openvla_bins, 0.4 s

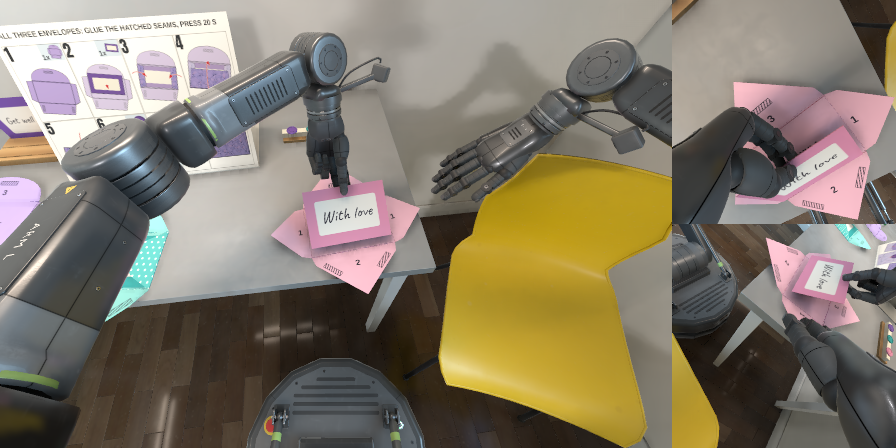R 302 -73 543, 17 49 85, -97 24 6, 30, tips 56 103 75, 27 144 97, 4 153 102, -18 145 97, -40 123 85. L 14 -69 540, 18 98 4, 8 3 -100, 0, tips 15 -41 124, 24 -52 125, 6 -52 124, -10 -43 56, -22 -42 51. Base. Head 0 49. Camera 494, 0 -53 -85

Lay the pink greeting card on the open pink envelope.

128 128 128 128 128 128 80 128 128 128 128 128 128 128 128 128 128 128 128 128 128 128 128 137 146 108 130 125 0 128 128 128 128 128 128 128 128 128 128 128 128 128 128 128 128 128 128 128 128
